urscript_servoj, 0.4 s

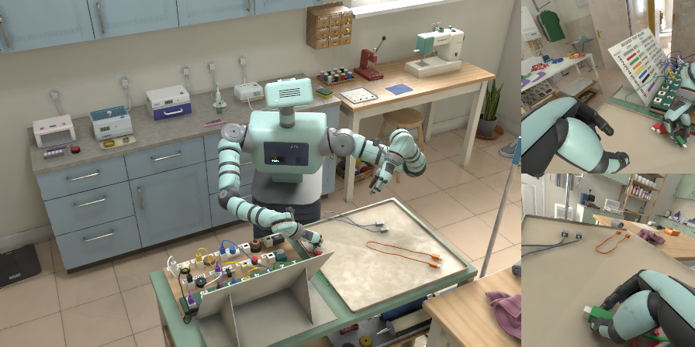R joints 76 12 -45 65 115 -84 13, 488 140 20, -46 17 -87, 29 96 3, 3, tips 14 28 104, 15 49 105, 5 38 53. L joints 26 75 31 118 131 -109 82, 429 334 243, 0 -50 -86, -100 0 0, 16, tips 13 -19 105, 12 -59 105, 5 -36 62. Torso joints 186. Base. Camera 1986 127 1320, -83 -11 -55, -11 99 -2
servoj([1.3336, 0.2149, -0.7938, 1.1282, 2.0105, -1.4638, 0.2216]) # right
rq_move(247) # right
set_thumb([0.014, 0.028, 0.104]) # right
set_index([0.015, 0.049, 0.105]) # right
set_middle([0.005, 0.038, 0.053]) # right
servoj([0.4596, 1.3147, 0.5407, 2.0655, 2.2894, -1.9019, 1.4267]) # left
rq_move(205) # left
set_thumb([0.013, -0.019, 0.105]) # left
set_index([0.012, -0.059, 0.105]) # left
set_middle([0.005, -0.036, 0.062]) # left
set_torso([0.186])
set_base([0.000, 0.000, 0.0000])

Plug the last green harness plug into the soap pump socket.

rq_move(244) # right
set_thumb([0.014, 0.027, 0.104]) # right
set_index([0.015, 0.050, 0.105]) # right
rq_move(204) # left
set_index([0.012, -0.059, 0.106]) # left
set_middle([0.005, -0.037, 0.062]) # left
